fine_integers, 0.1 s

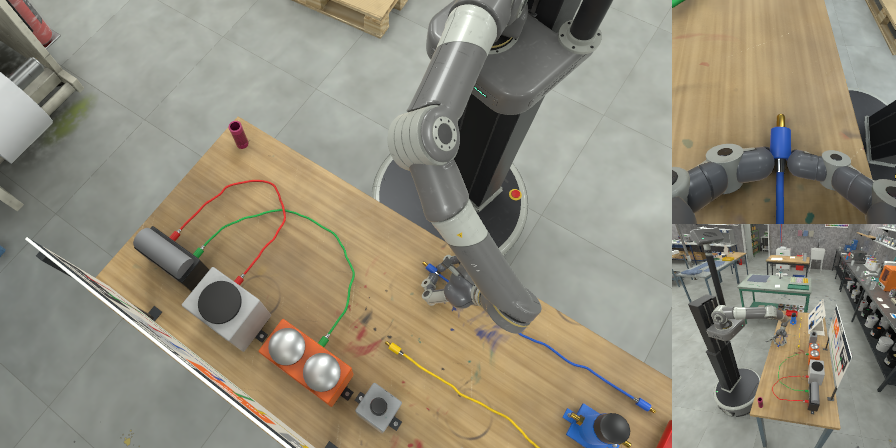R 438 270 9, -1 -67 -74, -99 -10 10, 10, tips 0 -20 158, 30 123 158, 0 13 160, -30 127 155. Base. Camera 824 460 1297, -21 -32 -92, -75 66 -7
43831,26961,910,18927,-16433,6262,1000,0,-2021,15782,3034,12306,15848,0,1309,15977,-3034,12651,15530,0,0,0

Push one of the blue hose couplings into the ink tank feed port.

44301,25881,2105,19284,-15878,6602,0,0,-57,14543,3034,12613,15578,0,-1579,13994,-3034,12648,15547,6,0,2
